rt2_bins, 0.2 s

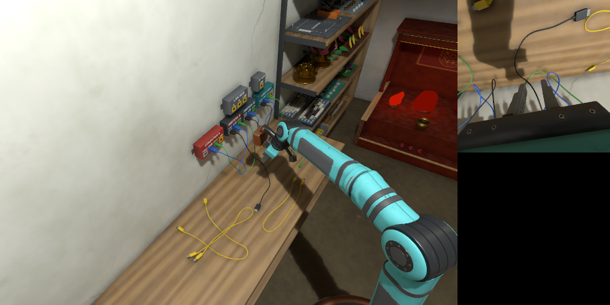R 721 -275 179, 46 1 -89, -14 99 -6, 30. Camera 213 449 1037, 52 -51 -68, -73 -68 -6

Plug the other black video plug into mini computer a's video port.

0 126 131 126 128 134 148 174
